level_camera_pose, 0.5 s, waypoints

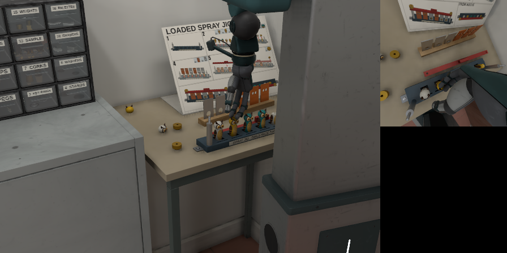R 107 454 1081, -33 80 -51, 44 60 66, 35, tips 15 21 125, 24 71 125, 6 72 125. Base. Camera 551, -1 42 91, 100 2 0
R527614520467580449544560566035t500500500i500500500m500500500 B500500500

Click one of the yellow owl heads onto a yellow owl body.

R525614521449580468568560543042t500499500i499514501m502502501
